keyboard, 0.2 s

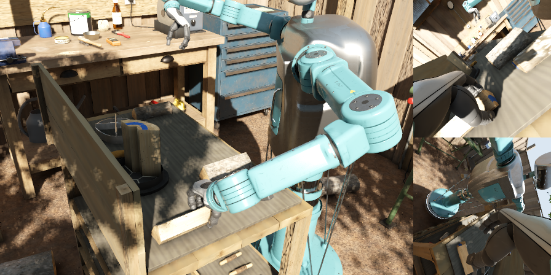R -116 379 1487, -27 91 -31, 78 2 -63, 61, tips 15 9 125, 21 84 125, 4 85 126. L 7 588 690, -11 98 17, 52 20 -83, 39, tips 16 -20 124, 21 -73 125, 4 -73 125. Base. Camera 620, 1 48 88, 100 -2 0

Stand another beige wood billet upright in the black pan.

L> x15
